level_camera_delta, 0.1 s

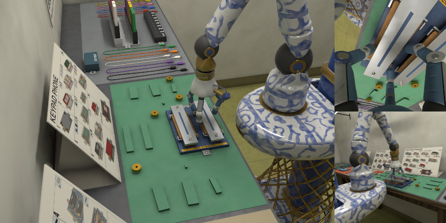R 116 720 911, 1 100 0, -97 1 -23, 67, tips 0 -42 147, 36 21 147, -36 20 147. Base. Camera 768, -1 62 79, 100 1 0

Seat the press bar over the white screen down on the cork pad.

R500502500500500500501t500500500i500500500m500500500 B500500500
